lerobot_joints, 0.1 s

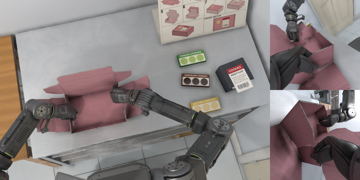R joints 29 47 -59 107 47 -33 -51, 483 -109 61, 60 0 -80, 0 100 0, 0, tips 14 36 103, 18 46 106, 2 44 105, -8 30 96, -24 41 91. L joints 34 40 -56 94 82 -64 -53, 425 114 39, -8 0 -100, -2 100 0, 0, tips 12 -35 104, 18 -44 105, 0 -46 106, -11 -41 103, -23 -42 91. Torso joints 798. Base. Camera 83 -89 1402, 28 -7 -96, -23 -97 0
{"right_j1.pos": 28.6, "right_j2.pos": 46.6, "right_j3.pos": -59.5, "right_j4.pos": 106.8, "right_j5.pos": 47.5, "right_j6.pos": -32.8, "right_j7.pos": -50.9, "right_grip.pos": 0, "right_thumb_x.pos": 13.8, "right_thumb_y.pos": 36.0, "right_thumb_z.pos": 103.1, "right_index_x.pos": 18.3, "right_index_y.pos": 45.9, "right_index_z.pos": 106.1, "right_middle_x.pos": 1.9, "right_middle_y.pos": 43.7, "right_middle_z.pos": 105.0, "right_ring_x.pos": -8.1, "right_ring_y.pos": 29.6, "right_ring_z.pos": 95.8, "right_little_x.pos": -23.6, "right_little_y.pos": 41.0, "right_little_z.pos": 91.3, "left_j1.pos": 33.6, "left_j2.pos": 40.3, "left_j3.pos": -55.8, "left_j4.pos": 94.0, "left_j5.pos": 81.6, "left_j6.pos": -63.8, "left_j7.pos": -53.5, "left_grip.pos": 0, "left_thumb_x.pos": 11.7, "left_thumb_y.pos": -35.3, "left_thumb_z.pos": 103.5, "left_index_x.pos": 17.9, "left_index_y.pos": -43.9, "left_index_z.pos": 104.6, "left_middle_x.pos": 0.2, "left_middle_y.pos": -46.2, "left_middle_z.pos": 106.3, "left_ring_x.pos": -10.5, "left_ring_y.pos": -40.7, "left_ring_z.pos": 102.7, "left_little_x.pos": -23.0, "left_little_y.pos": -41.5, "left_little_z.pos": 91.2, "t1.pos": 797.6, "forward.pos": 0.0, "left.pos": 0.0, "turn_left.pos": 0.0}

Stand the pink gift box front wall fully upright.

{"right_j1.pos": 29.1, "right_j2.pos": 46.1, "right_j3.pos": -60.4, "right_j4.pos": 105.1, "right_j5.pos": 49.1, "right_j6.pos": -32.7, "right_j7.pos": -52.0, "right_grip.pos": 1, "right_thumb_x.pos": 16.9, "right_thumb_y.pos": 64.7, "right_thumb_z.pos": 86.3, "right_index_x.pos": 15.6, "right_index_y.pos": 25.5, "right_index_z.pos": 95.9, "right_middle_x.pos": 3.7, "right_middle_y.pos": 35.2, "right_middle_z.pos": 100.8, "right_ring_x.pos": -10.4, "right_ring_y.pos": 38.6, "right_ring_z.pos": 101.7, "right_little_x.pos": -23.5, "right_little_y.pos": 40.9, "right_little_z.pos": 91.3, "left_j1.pos": 33.8, "left_j2.pos": 37.9, "left_j3.pos": -56.3, "left_j4.pos": 89.6, "left_j5.pos": 81.2, "left_j6.pos": -62.9, "left_j7.pos": -56.0, "left_grip.pos": 0, "left_thumb_x.pos": 16.8, "left_thumb_y.pos": -64.4, "left_thumb_z.pos": 86.5, "left_index_x.pos": 15.8, "left_index_y.pos": -27.6, "left_index_z.pos": 96.6, "left_middle_x.pos": 4.4, "left_middle_y.pos": -32.6, "left_middle_z.pos": 98.8, "left_ring_x.pos": -10.3, "left_ring_y.pos": -39.4, "left_ring_z.pos": 101.8, "left_little_x.pos": -23.3, "left_little_y.pos": -40.9, "left_little_z.pos": 91.2, "t1.pos": 796.6, "forward.pos": 0.0, "left.pos": 0.0, "turn_left.pos": 0.0}
